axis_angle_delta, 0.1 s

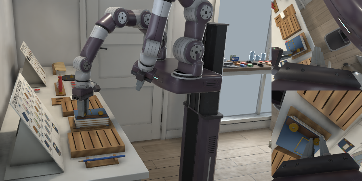R 481 24 943, 0 0 -100, 70 71 0, 21. L 242 98 1072, 3 -53 -85, -77 54 -36, 0. Base. Camera 645 1284 1426, -30 -91 -28, -95 30 3

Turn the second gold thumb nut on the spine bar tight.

right position: 0.0 -0.1 0.0; rotation: 0.02 0.00 -1.00 27.0; gripper: 0.8
left position: 0.0 0.0 0.0; rotation: 0.28 -0.96 0.03 0.1; gripper: 0.0
base: 0.0 0.0 0.0
